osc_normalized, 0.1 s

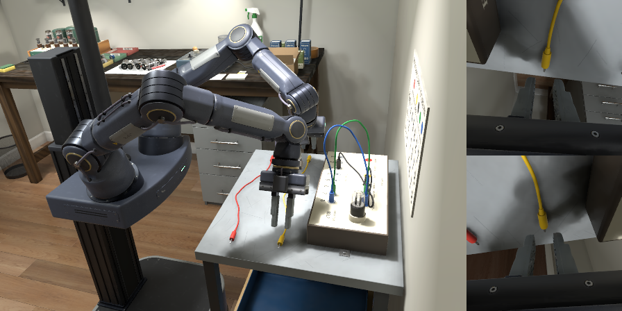R 575 -210 894, 0 -49 -87, 100 -6 3, 22. L 575 196 902, 0 48 -88, -100 -4 -2, 22. Base. Camera 763 -962 1492, -32 82 -47, 94 32 -9

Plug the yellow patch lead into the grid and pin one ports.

[-0.001, -0.002, -0.008, -0.015, 0.014, 0.010, 0.60, -0.003, 0.000, -0.012, 0.011, -0.005, -0.015, 0.60, 0.000, 0.000, 0.000]
